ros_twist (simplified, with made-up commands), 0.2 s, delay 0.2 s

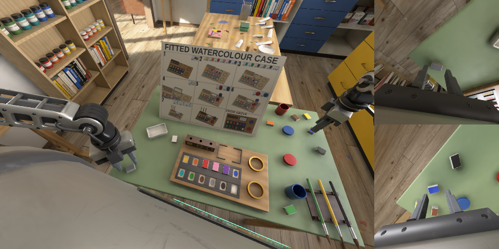R 571 -360 50, 0 1 -100, -88 47 1, 42. L 181 270 40, -15 -15 -98, 72 -69 0, 42. Base. Head 20 56. Camera 107 24 508, 53 19 -83, 34 -94 0

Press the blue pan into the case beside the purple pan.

right_twist: {linear: {x: 0.001, y: -0.003, z: -0.008}, angular: {x: 0.00, y: 0.00, z: 0.00}}
right_gripper: {position: 0.042}
left_twist: {linear: {x: 0.000, y: 0.000, z: 0.000}, angular: {x: 0.00, y: 0.00, z: 0.00}}
left_gripper: {position: 0.042}
cmd_vel: {linear: {x: 0.000, y: 0.000}, angular: {z: 0.00}}
head: {pan: 0.00, tilt: 0.00}
